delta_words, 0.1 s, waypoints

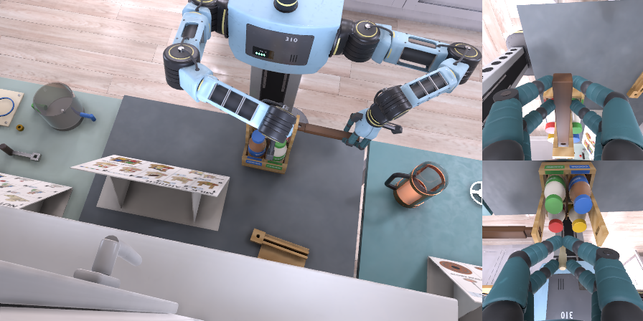R 112 967 500, 10 88 46, -98 0 22, 0, tips 19 -6 130, 19 7 130, -19 12 131, -19 -12 131. L 345 1053 503, -19 98 6, -24 1 -97, 18, tips 18 17 130, 19 -17 130, -19 -16 130, -19 17 130. Base. Camera 1286, 1 93 37, 100 -1 0

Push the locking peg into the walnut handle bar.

R down 1 near 1 tipaway 0t500501500i500498499m500494498r500506498 L left 9 away 2 tipaway 0 close 15t500487495i499528485m499526487r499469482 B500500500
